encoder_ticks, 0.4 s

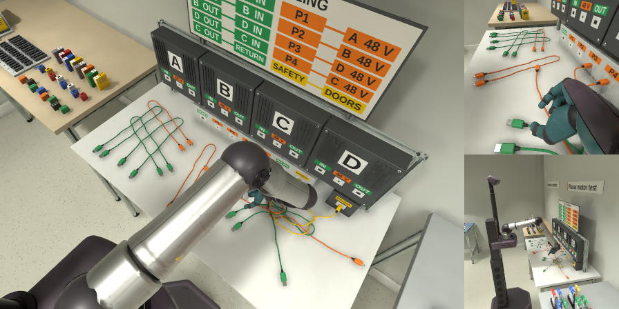R joints 9 79 -15 67 -117 -76 78, 526 -4 867, -49 31 -82, 53 85 0, 16, tips 15 26 124, 15 69 126, 7 44 74, -10 41 66, -22 39 59. Torso joints 826. Base. Camera 155 -194 1760, 46 32 -83, 60 -80 3
2154,2946,1876,2814,718,1182,2937,16,15,26,124,15,69,126,7,44,74,-10,41,66,-22,39,59,826,0,0,2048

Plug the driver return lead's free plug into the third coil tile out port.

2131,2978,1870,2784,672,1153,2897,15,14,25,124,15,68,126,7,44,74,-10,41,66,-21,39,58,826,0,0,2048
